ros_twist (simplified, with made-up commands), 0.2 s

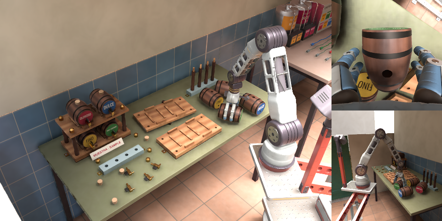R 435 -403 62, -1 0 -100, 44 90 -1, 118, tips 18 -67 147, 18 67 147, -18 67 147, -18 -67 147. Base. Camera 925 1134 1329, -5 -78 -63, -100 6 0

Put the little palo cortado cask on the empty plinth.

twist: {linear: {x: -0.001, y: 0.002, z: -0.019}, angular: {x: 0.00, y: 0.00, z: 0.00}}
gripper: {position: 0.118}
thumb: {thumb_x: 0.000, thumb_y: 0.000, thumb_z: 0.000}
index: {index_x: 0.000, index_y: 0.000, index_z: 0.000}
middle: {middle_x: 0.000, middle_y: 0.000, middle_z: 0.000}
ring: {ring_x: 0.000, ring_y: 0.000, ring_z: 0.000}
cmd_vel: {linear: {x: 0.000, y: 0.000}, angular: {z: 0.00}}
